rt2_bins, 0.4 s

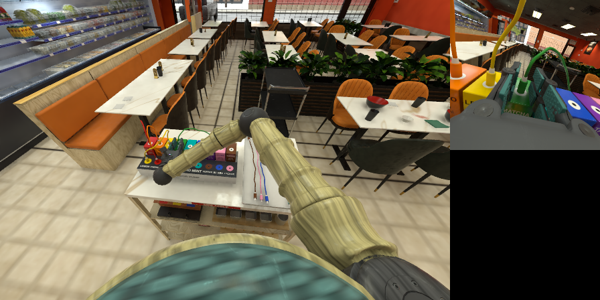R 824 118 1068, 96 -29 -2, -29 -96 -1, 27. Base. Head -11 46. Camera 129 -16 1687, 68 -14 -72, -19 -98 0

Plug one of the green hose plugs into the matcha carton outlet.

0 104 128 138 131 144 135 193 128 128 128 128 128
